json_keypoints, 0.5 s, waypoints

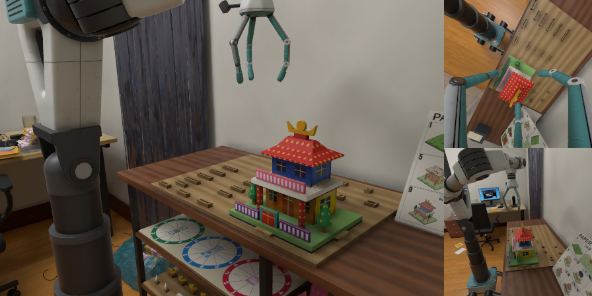R 444 -106 368, -1 0 -100, 100 -1 -1, 99, tips 0 -56 200, 48 28 199, -49 28 200. Base. Camera -213 -733 432, 63 74 -26, 75 -65 -4
{"arm": {"points": [444.9, -105.4, 488.3, 384.6, -105.1, 368.6, 504.0, -105.9, 368.0], "thumb": [0.0, -56.1, 199.9], "index": [48.4, 28.0, 199.3], "middle": [-48.8, 28.2, 199.7]}, "base": [0.0, 0.0, 0.000]}

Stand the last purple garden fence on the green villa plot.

{"done": true}
